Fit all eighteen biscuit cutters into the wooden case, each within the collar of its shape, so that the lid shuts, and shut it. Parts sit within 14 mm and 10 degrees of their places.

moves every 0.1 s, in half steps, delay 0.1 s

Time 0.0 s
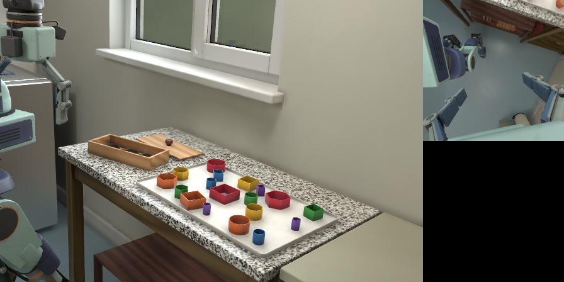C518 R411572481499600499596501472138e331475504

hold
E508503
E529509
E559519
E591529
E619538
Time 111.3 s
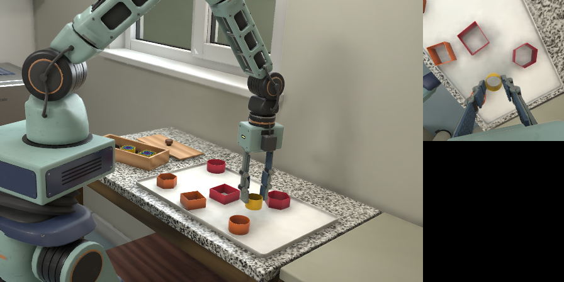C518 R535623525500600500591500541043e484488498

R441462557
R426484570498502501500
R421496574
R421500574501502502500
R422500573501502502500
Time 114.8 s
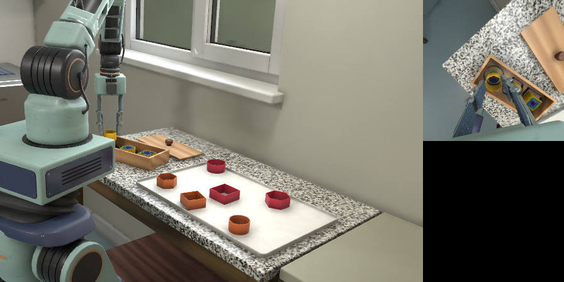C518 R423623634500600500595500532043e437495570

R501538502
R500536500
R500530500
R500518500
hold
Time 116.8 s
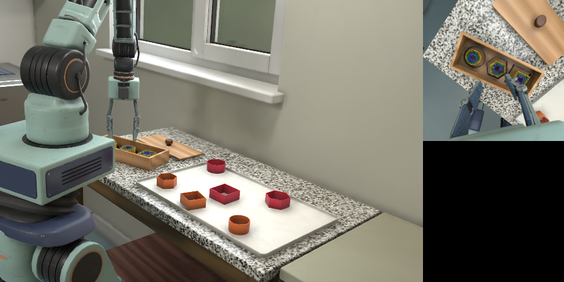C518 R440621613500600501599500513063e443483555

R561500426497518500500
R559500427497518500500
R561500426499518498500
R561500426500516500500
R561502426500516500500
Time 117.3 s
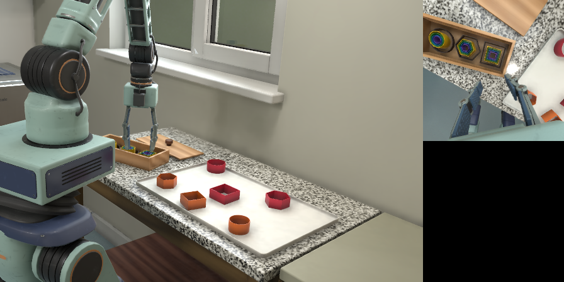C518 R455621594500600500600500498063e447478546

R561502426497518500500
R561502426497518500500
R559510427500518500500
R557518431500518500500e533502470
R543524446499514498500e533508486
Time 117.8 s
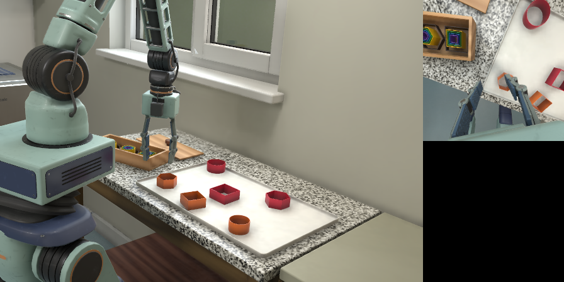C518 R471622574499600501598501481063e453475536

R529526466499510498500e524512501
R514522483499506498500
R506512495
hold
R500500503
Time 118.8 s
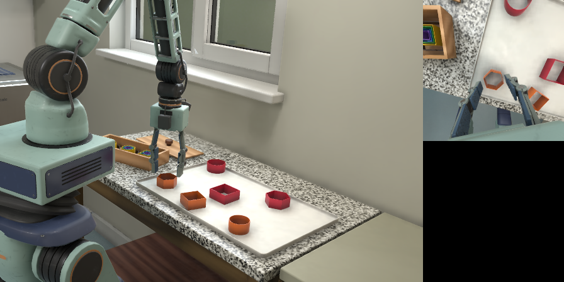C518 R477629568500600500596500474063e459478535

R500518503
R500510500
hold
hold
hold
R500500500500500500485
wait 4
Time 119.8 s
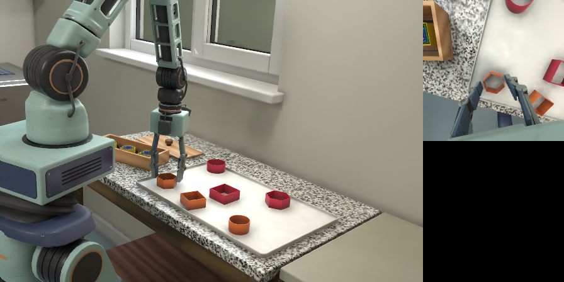C518 R477632568500600500596500474063e461481539

hold
hold
hold
R500488500
R500464500500500500495
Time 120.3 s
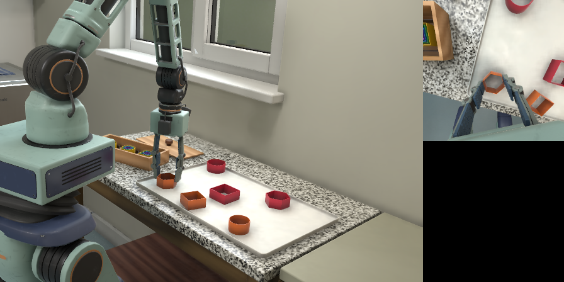C518 R477632568500600500597500474051e461481539

R495442507500498500500
R484430518500494500500
R472440539498490501500
R459462560498490501500
R451484572500490500500
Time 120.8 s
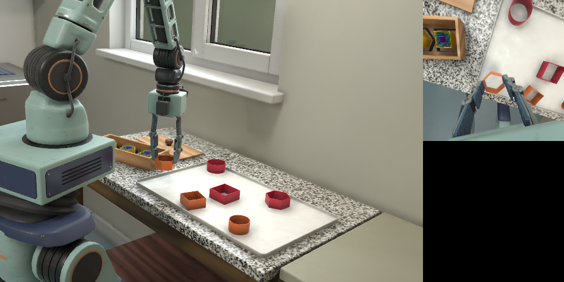C518 R474618572500600500597500478051e453473531

R446496576500490500500
R446500576501490502500
R446500576501490502500
R448500578501490502500
R446500576500492500500
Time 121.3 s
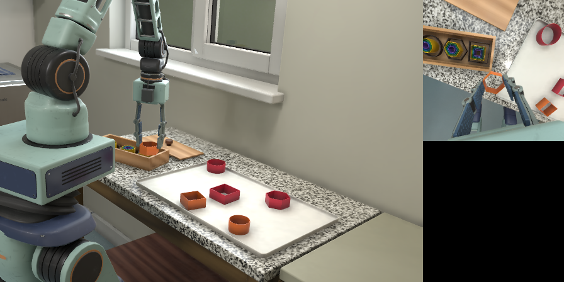C518 R460616593500600499599500487051e448476541

R446500576501492502500
R446502576503490500500
R448504575503490500500
R451510572500492500500
R465514558
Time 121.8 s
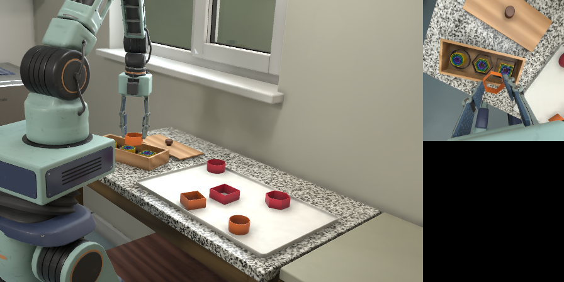C518 R445616614500600500600500496051e444482554

R481520537
R494518518503500500500
R501512507
R501506502
hold
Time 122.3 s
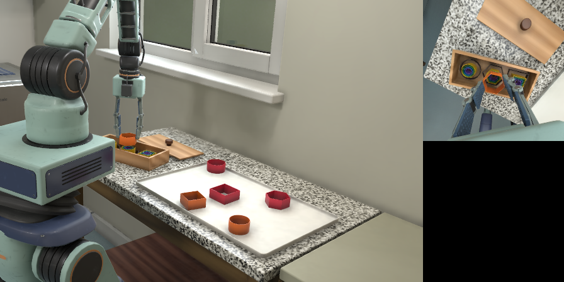C518 R441621623500600500600500498051e443488561

hold
hold
R500508503
R500516503
R500520503
R501518502
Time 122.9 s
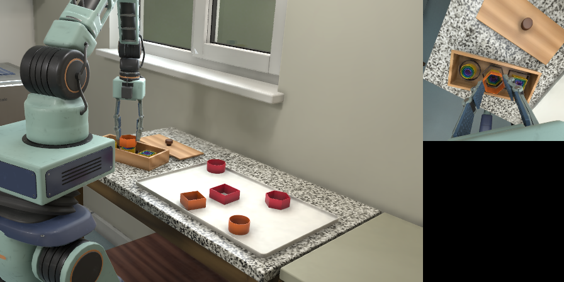C518 R440623624500600500600500498051e443490563

R500522500
R500528500
R500530500
R500528500
R500518500
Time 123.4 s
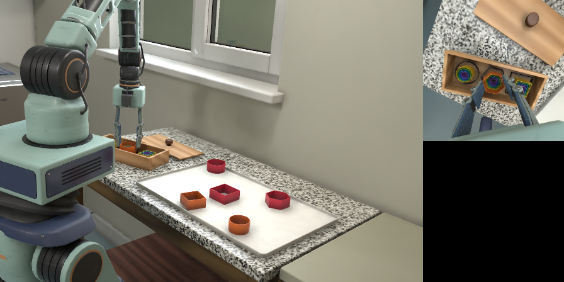C518 R441629624500600500600500498051e443493566

hold
hold
R500500500500498500510
R500500500500498500504
R500488500
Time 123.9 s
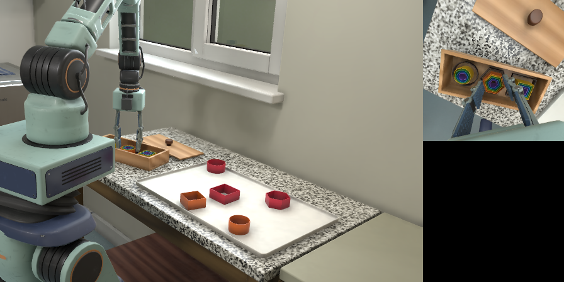C518 R440631624500600500600500498051e443494567

R500464500
R510450487500498500500
R526454460500492500500
R543470433500488500507
R553486420500488500500
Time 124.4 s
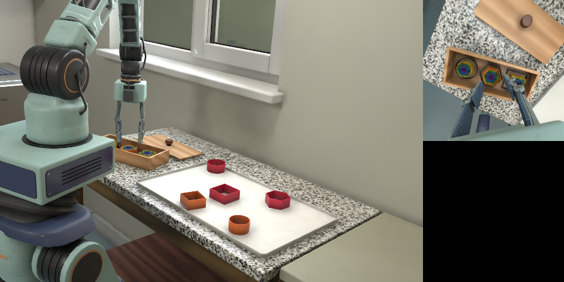C518 R443623620500600500600500501055e444488560

R556496414500486500500
R558500413498486501500
R558500410498488501500e535478445
R558500413500488500500e532480445
R558500413499486498500
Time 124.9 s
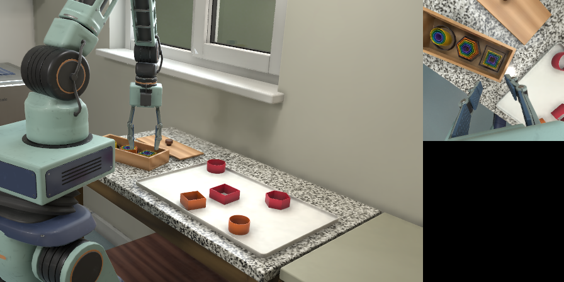C518 R458621596500600500599500513062e452479545

R556500411497486500500
R558500413497488500500
R559500412500488500500
R558500410500488500500
R558500413499488498500
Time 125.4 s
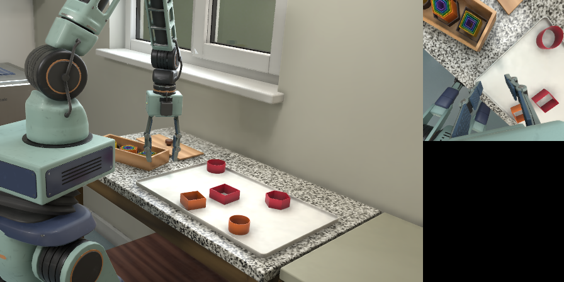C518 R475621570499600501596500527062e460474526

R558500413499486498500
R556502411499486498500
R558506413499488498500
R554512418500488500500
R545522432498488501500
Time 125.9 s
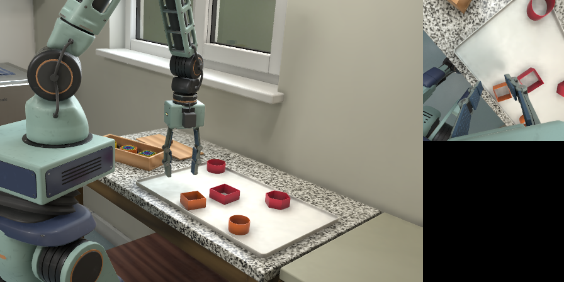C518 R489621548500600501593500537062e464474514

R531528453497490500500
R519524473499494498500
R508514491
R502506499
R500502503499500498500
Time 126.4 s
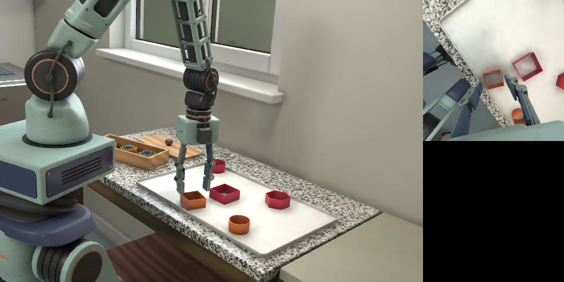C518 R497627536499600500590500544062e471477509

hold
hold
hold
R498512501
R498522501
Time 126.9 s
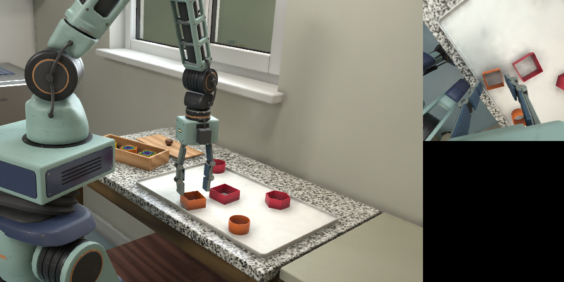C518 R497627537500600500590500544062e471478511

R500524503
R501518502
R500510500
hold
hold
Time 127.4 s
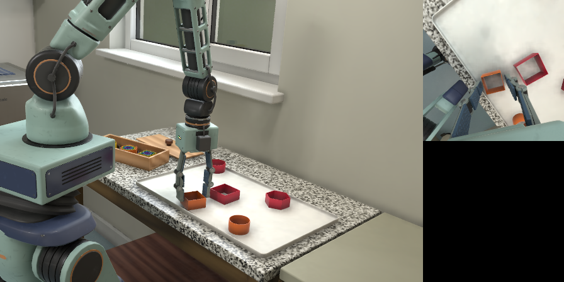C518 R496632537500600500590500544062e474480513

hold
R500500500500500500486
hold
hold
hold
R500496500500500500495
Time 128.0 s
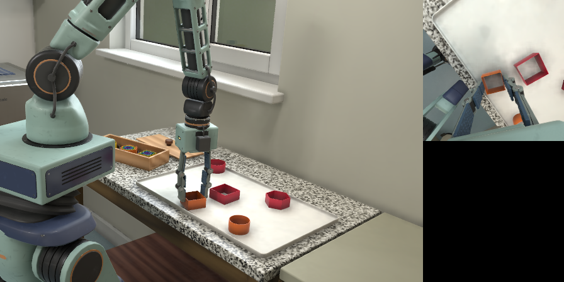C518 R496632537500600500590500544051e474480513

R500476500
R498454501
R492436515500492500500
R483432533500484500500
R471450558500480500500
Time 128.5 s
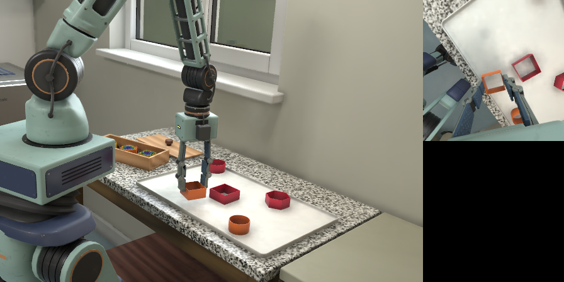C518 R496623538500600500589500546051e467475509

R459474581500480503500
R452492592500480503500
R452498595500480500500e503510541
R450500593502480499500e506512545
R452500595503480500500e506514547
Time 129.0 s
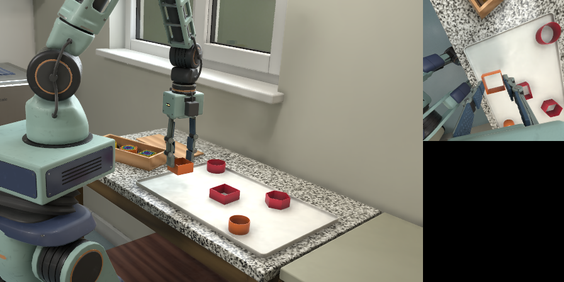C518 R484616562501600499578500563051e462474519

R452500595501480502500
R450502593501480502500
R450500593501482502500
R450500593501482502500
R452500595502480499500
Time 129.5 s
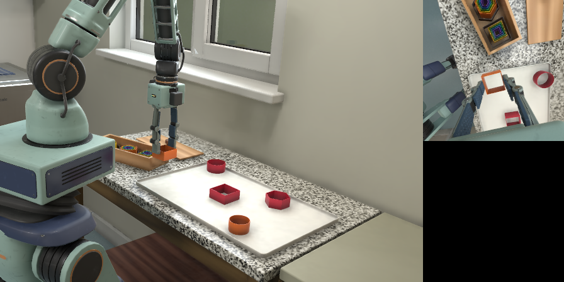C518 R472616585500600499566501575051e463478531

R453502591502480499500
R455506584503484500500
R461512575501488502500
R474518550
R485520526
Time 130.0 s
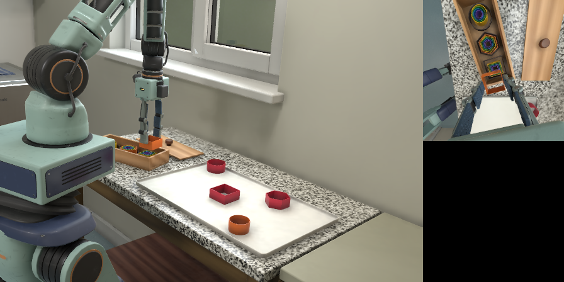C518 R459617609500600499553501585051e462486546

R493516511
R497508503
R500504500
hold
R500500500
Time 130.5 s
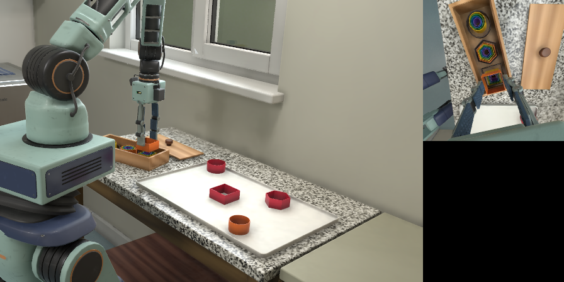C518 R457621613500600500553500585051e462489550

hold
R500500500
R500510500
R500522500
R500532500
R500536500
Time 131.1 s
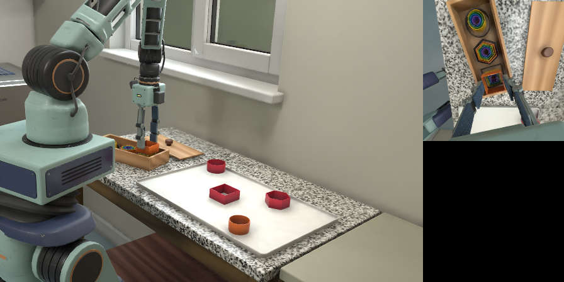C518 R457624613500600499553501585051e463490552

R500536500
R500532500
hold
R500504500
hold
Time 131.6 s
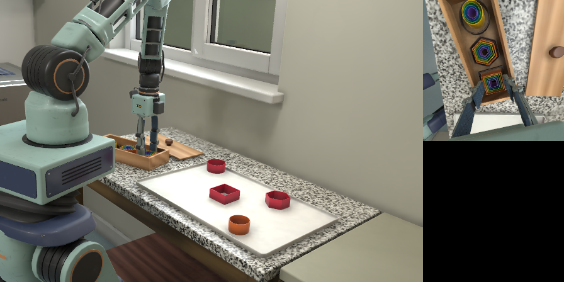C518 R457631613500600500553500585051e464494556

hold
R500500500500500500510
R500500500500500500504
R500496500
R500476500
R502456496
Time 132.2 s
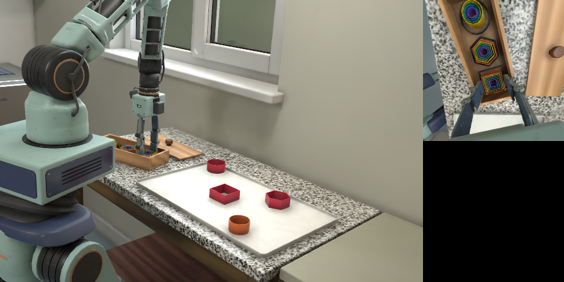C518 R457631613500600500552500585055e463493555

R517452473500504500500
R535460445500510500508
R548476426500514500500
R554492415500514500500
R556500411498514501500
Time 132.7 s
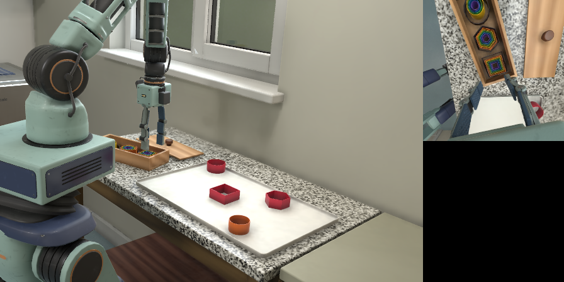C518 R464621602500600500558500582063e463485544

R558500410498514501500
R558500410500514500500
R558500410499514498500e514486442
R556500411497512500500e515488443
R558500413498512501500
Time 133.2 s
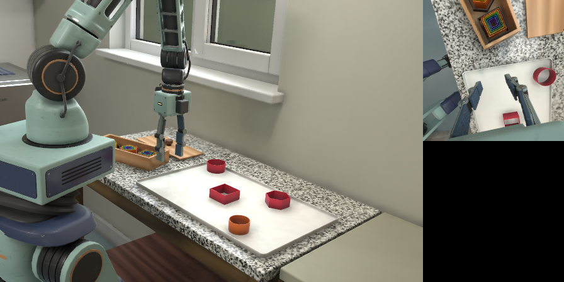C518 R479621578500600501568500573063e467479528

R556502411500514500500
R558502410499514498500
R556500411499514498500
R558498413499514498500
R558500410500514500500
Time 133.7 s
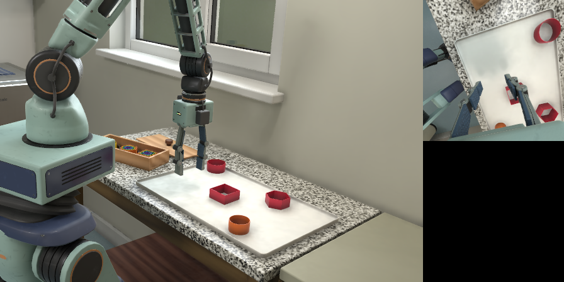C518 R495621554500600500577500564063e469477513

R556500411498514501500
R558500413497514500500
R558500413499512498500
R556500411500512500500
R556502411500514500500
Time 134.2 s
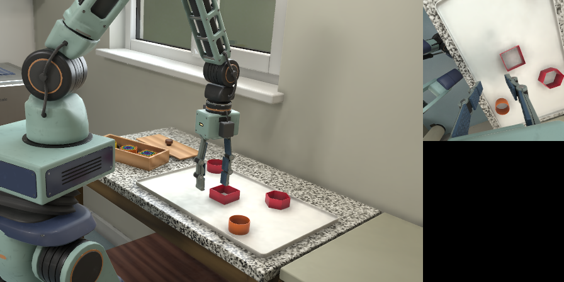C518 R510621529500600500584500554063e472478498

R554510418499514498500
R551518424499514498500
R538524442499512498500
R525526461499508498500
R512520483499504498500
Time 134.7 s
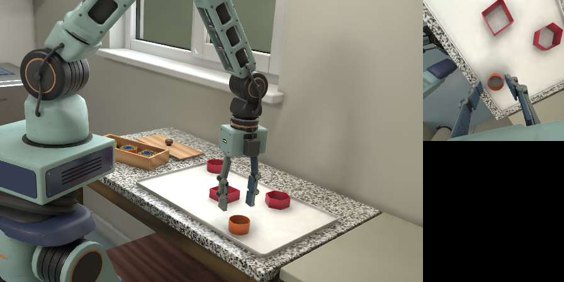C518 R524625507500600500591500542063e478484486

R505510496
hold
R500500503
R498500501500500500500
hold
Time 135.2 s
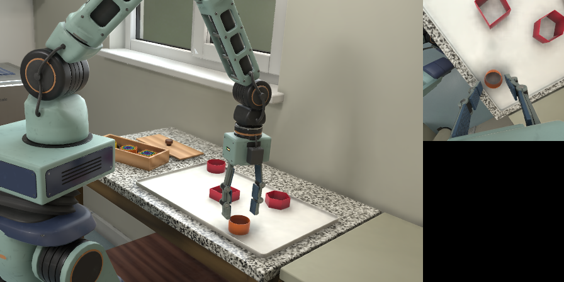C518 R525627506500600500591500541063e479485486

R500502500
R498512501
R498522501
R498524501
R500518500
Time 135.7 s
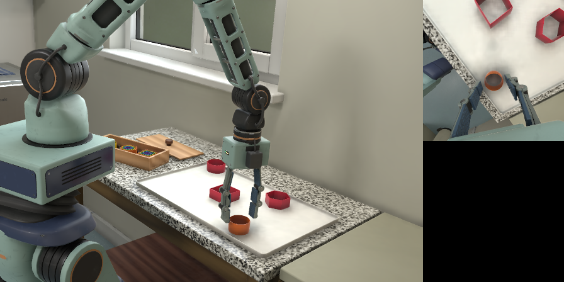C518 R525631506500600500591500541063e481487487

R500510500
hold
hold
hold
R500500500500500500485
hold
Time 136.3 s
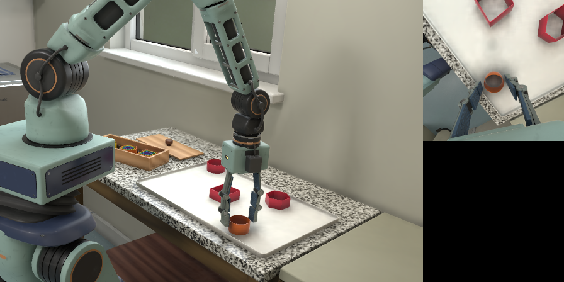C518 R525632506500600500591500541063e482488487

hold
hold
hold
hold
R500486500500500500494
R500464500
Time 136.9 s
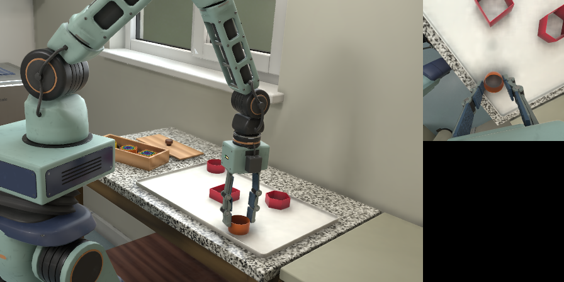C518 R525632506500600500591500541052e482488487

R492442506
R483432517
R467440538500502500500
R450462562e462468526
R439484577500502503500e474478537
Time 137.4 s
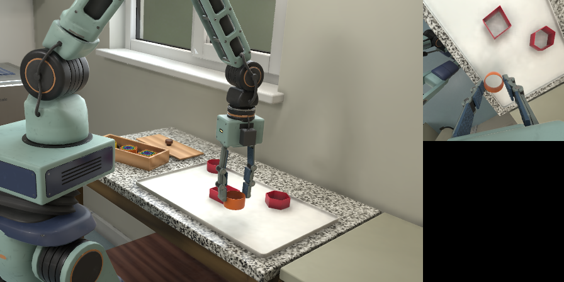C518 R520617512501600500592499540052e471478489

R434496581500502503500e480484545
R434500581e483486545
R433502579500502500500e483488545
R434502581
R434500581501502502500
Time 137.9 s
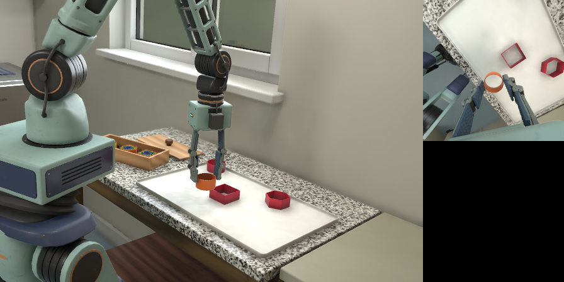C518 R502616534501600499592500538052e465473501

R434500581
R436500579
R436500579501502502500
R433500579
R433502579
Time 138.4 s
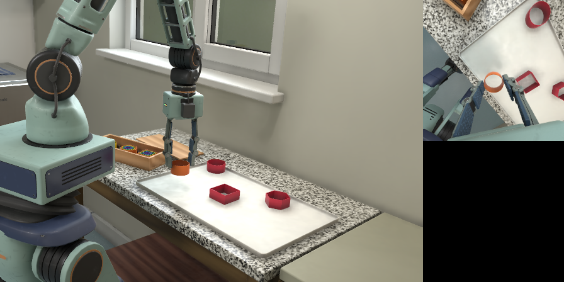C518 R484616556500600500593500537052e460472514

R434502581500502500500
R434500581
R434500581501502502500
R434500581
R436500582
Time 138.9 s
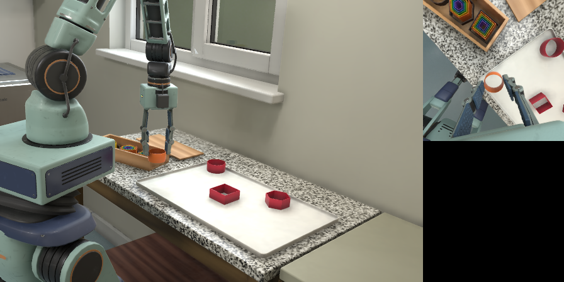C518 R466616578500600499594500535052e456473528

R434500581501502502500
R434500581
R434500581502502499500
R434498581502502499500
R434498581
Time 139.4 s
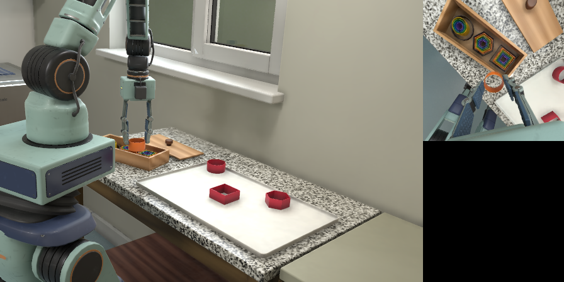C518 R449616601501600499594500534052e451478543

R436500579501502502500
R434502581e485532551
R433502582501502502500
R439504577
R444508570
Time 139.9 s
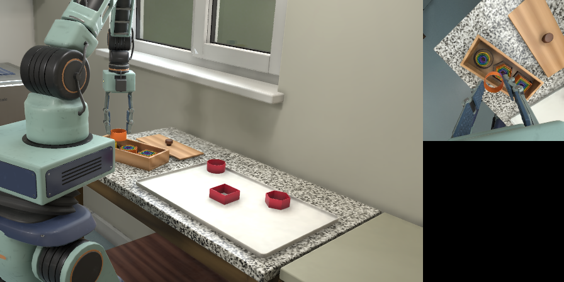C518 R431616623500600499595500532052e445486558

R457514554
R477520535
R491518518
R498512507
R500506503
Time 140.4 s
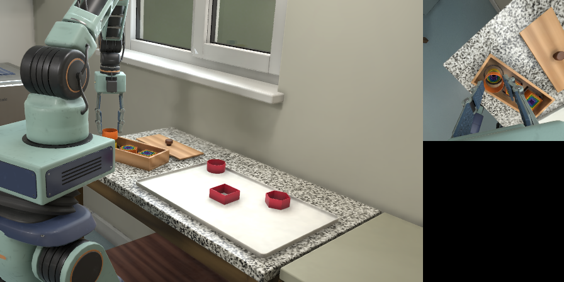C518 R423621634500600500595500532052e441494568

hold
hold
hold
R501508502
R501516502
R500518503
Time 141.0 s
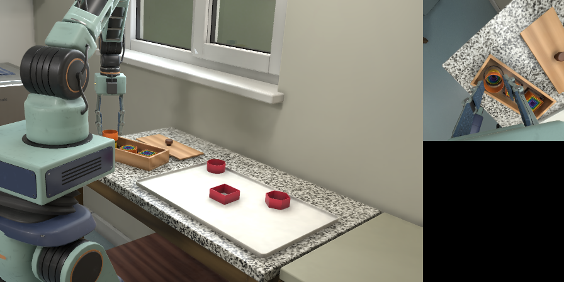C518 R423622634500600500595500532052e441495569

R500518500
R500524500
R500530500
R500530500
R500526500
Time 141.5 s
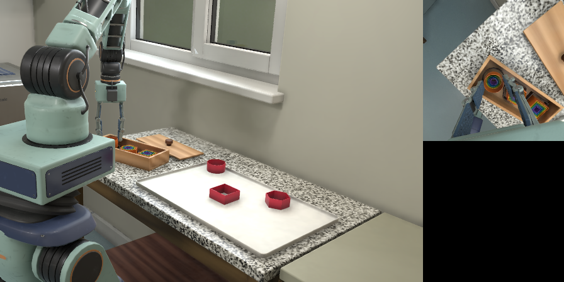C518 R423630634500600500595500532052e441499572

R500516500
hold
hold
R500502500500502500510
R500502500500502500504
